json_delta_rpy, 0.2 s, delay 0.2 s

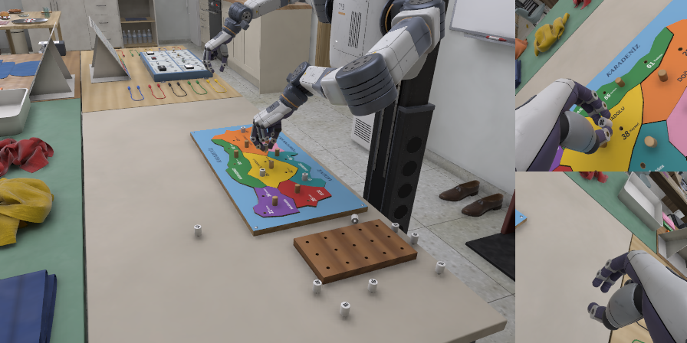R 400 -480 169, 0 0 -100, 100 0 0, 23, tips 15 28 124, 24 66 125, 6 66 125, -10 40 66, -21 40 59. L 406 59 70, -1 -3 -100, -98 20 0, 8, tips 15 -36 123, 23 -60 125, 6 -58 124, -10 -42 56, -22 -42 51. Base. Camera 823 1080 549, -32 -83 -46, -94 35 1

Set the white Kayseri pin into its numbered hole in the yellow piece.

{"left": {"position": {"x": 0.0, "y": -0.1, "z": -1.2}, "grip": 0.00}}
